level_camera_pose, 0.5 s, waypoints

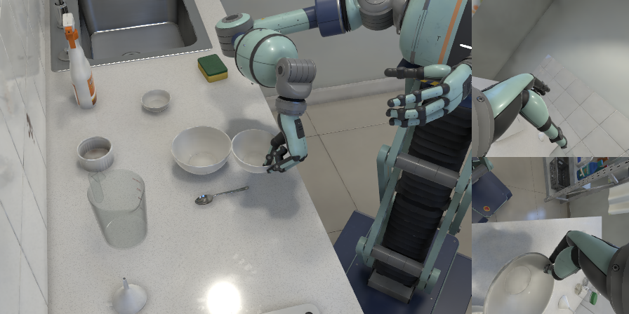R 70 877 866, -61 79 -6, 61 42 -67, 0, tips 17 40 123, 17 52 125, 7 45 63, -10 43 56. L 261 580 756, -98 17 14, 17 14 98, 96, tips 15 12 123, 21 -106 124, 4 -106 125, -13 -107 122. Camera 1018, 0 70 72, 100 1 0
R517719467439579494561542433000t500500500i500500500m500500500r500500500 L565645439402517514517514598096t500500500i500500500m500500500r500500500

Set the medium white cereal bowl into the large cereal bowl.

R484719490440579512540543419000t501530485i508463477m500499500r500499500 L565645439402517514517515598096
